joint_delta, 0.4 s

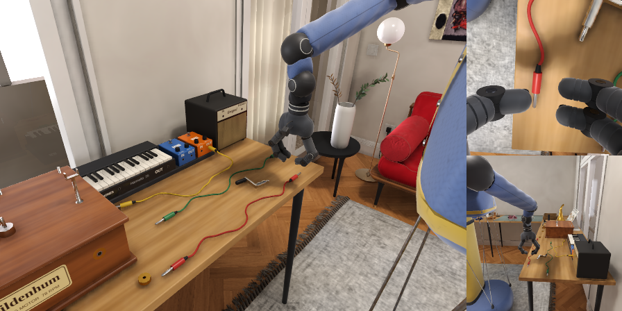R joints 78 58 -108 125 -71 -25 157, 529 -334 860, 4 -5 -100, 100 -5 4, 24, tips 0 -24 158, 15 23 160, -15 23 160. Torso joints 835. Base. Camera 172 487 1355, 52 -71 -48, -81 -59 0

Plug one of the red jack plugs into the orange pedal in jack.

R483490500470498535518501t500500500i500500500m500500500 B500500500
